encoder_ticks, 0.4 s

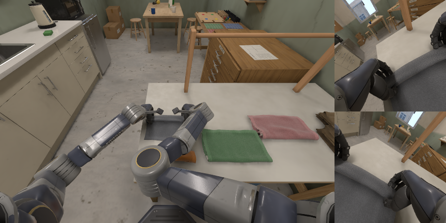R joints -56 70 101 86 -33 -51 -47, 588 -94 828, 7 16 -99, 100 0 8, 38, tips 15 21 124, 21 74 125, 4 75 125, -13 72 121, -28 74 109. L joints 34 47 -76 86 21 -62 50, 588 91 828, 9 -15 -98, -100 0 -9, 41, tips 15 -19 124, 21 -74 125, 4 -76 125, -12 -73 122, -27 -75 109. Torso joints 557. Base. Head 0 48. Camera 113 1 1417, 67 0 -74, 0 -100 0
1407,2841,3196,3022,1669,1464,1510,38,15,21,124,21,74,125,4,75,125,-13,72,121,-28,74,109,2439,2582,1185,3026,2284,1344,2621,41,15,-19,124,21,-74,125,4,-76,125,-12,-73,122,-27,-75,109,557,0,0,2048,2048,2594

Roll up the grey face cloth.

1406,2843,3196,3024,1660,1460,1516,42,15,18,124,21,74,125,4,75,125,-13,76,121,-27,78,109,2438,2584,1186,3026,2291,1337,2619,42,15,-19,125,21,-75,126,4,-76,125,-12,-76,122,-27,-79,109,557,0,0,2048,2049,2594
